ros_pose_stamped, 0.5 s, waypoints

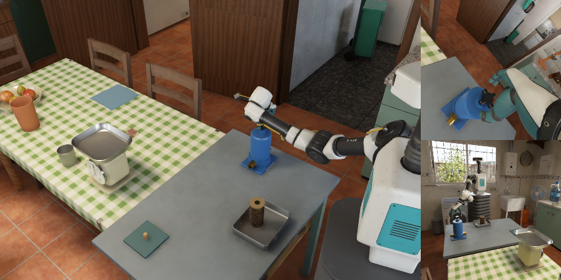R 504 -588 236, 0 0 -100, 3 -100 0, 73, tips 13 1 123, 23 90 125, 8 90 125, -10 41 62, -21 40 56. Base. Camera 170 765 1258, 31 -71 -63, -93 -37 -3
pose: {position: {x: 0.5039, y: -0.5881, z: 0.2363}, orientation: {x: 1.000, y: 0.015, z: 0.001, w: 0.000}}
gripper: {position: 0.0734}
thumb: {thumb_x: 0.0134, thumb_y: 0.0015, thumb_z: 0.1235}
index: {index_x: 0.0234, index_y: 0.0896, index_z: 0.1246}
middle: {middle_x: 0.0079, middle_y: 0.0902, middle_z: 0.1251}
ring: {ring_x: -0.0103, ring_y: 0.0408, ring_z: 0.0616}
little: {little_x: -0.0215, little_y: 0.0398, little_z: 0.0556}
base: {forward: 0.0000, left: 0.0000, turn_left: 0.000}

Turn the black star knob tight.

pose: {position: {x: 0.4704, y: -0.5503, z: 0.3037}, orientation: {x: 0.980, y: 0.201, z: 0.001, w: -0.001}}
gripper: {position: 0.0704}
thumb: {thumb_x: 0.0146, thumb_y: 0.0037, thumb_z: 0.1242}
index: {index_x: 0.0238, index_y: 0.0900, index_z: 0.1249}
middle: {middle_x: 0.0071, middle_y: 0.0898, middle_z: 0.1251}
ring: {ring_x: -0.0103, ring_y: 0.0410, ring_z: 0.0652}
little: {little_x: -0.0215, little_y: 0.0395, little_z: 0.0583}
base: {forward: 0.0000, left: 0.0001, turn_left: 0.000}
